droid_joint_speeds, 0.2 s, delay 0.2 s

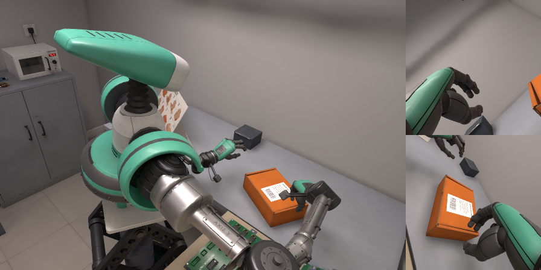R joints 65 69 -71 101 109 -46 -49, 499 -220 161, 15 12 -98, 41 90 17, 30, tips 15 24 125, 24 69 126, 6 70 125, -10 40 66, -21 39 60. L joints 25 43 -70 117 -66 -78 88, 475 129 148, 85 24 -46, -49 7 -87, 21, tips 15 -29 125, 24 -65 126, 6 -65 125, -10 -40 66, -21 -39 59. Torso joints 321. Base. Camera -92 -680 843, 36 77 -54, 92 -39 5

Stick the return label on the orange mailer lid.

[-0.04, 0.05, 0.03, -0.01, 0.09, 0.03, -0.04, 0.69, 0.000, 0.000, 0.000, 0.000, 0.000, 0.000, 0.000, 0.000, 0.000, 0.000, 0.000, 0.000, 0.000, 0.000, 0.000, 0.00, 0.01, 0.00, 0.00, 0.00, 0.00, 0.01, 0.78, 0.000, 0.000, 0.000, 0.000, 0.000, 0.000, 0.000, 0.000, 0.000, 0.000, 0.000, 0.000, 0.000, 0.000, 0.000, 0.000, 0.000, 0.000, 0.00]
